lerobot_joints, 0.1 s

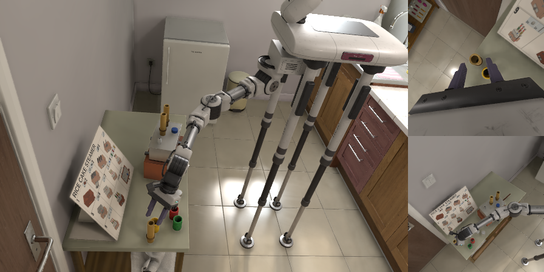R joints -31 85 -93 42 74 -58 30, 742 629 130, 33 37 -87, 74 -67 0, 45. Torso joints 673. Base. Camera 715 1347 1113, -12 -77 -62, -99 6 12
{"j1.pos": -30.7, "j2.pos": 84.9, "j3.pos": -92.8, "j4.pos": 42.3, "j5.pos": 74.0, "j6.pos": -57.6, "j7.pos": 30.0, "grip.pos": 41, "t1.pos": 672.8, "forward.pos": 0.0, "left.pos": 0.0, "turn_left.pos": 0.0}

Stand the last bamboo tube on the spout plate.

{"j1.pos": -35.6, "j2.pos": 82.8, "j3.pos": -91.4, "j4.pos": 32.5, "j5.pos": 75.1, "j6.pos": -55.3, "j7.pos": 24.7, "grip.pos": 41, "t1.pos": 672.8, "forward.pos": 0.0, "left.pos": 0.1, "turn_left.pos": 0.0}
